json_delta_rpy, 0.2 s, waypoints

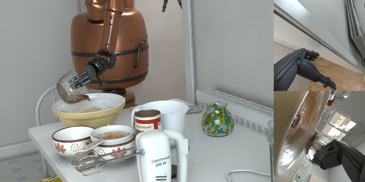R 142 -681 909, -66 -66 -37, 65 -74 17, 0, tips 12 31 103, 17 42 104, 4 42 104, -11 47 103. L 362 -29 1124, 0 0 -100, -100 0 0, 81, tips 13 10 103, 18 -89 104, 3 -89 105, -11 -90 102. Camera 969 -2154 1298, -35 90 -25, 94 34 -8

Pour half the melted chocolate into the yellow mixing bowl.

{"right": {"position": {"x": 3.1, "y": 2.2, "z": 4.4}, "rotation": {"roll": -1.6, "pitch": 3.7, "yaw": -0.1}, "thumb": {"thumb_x": 1.0, "thumb_y": 30.0, "thumb_z": -16.0}, "index": {"index_x": -1.9, "index_y": -18.6, "index_z": -11.5}, "middle": {"middle_x": 0.0, "middle_y": -10.0, "middle_z": -6.2}, "ring": {"ring_x": 1.0, "ring_y": -8.0, "ring_z": -4.0}}, "left": {"position": {"x": -0.1, "y": 0.2, "z": 0.0}}}
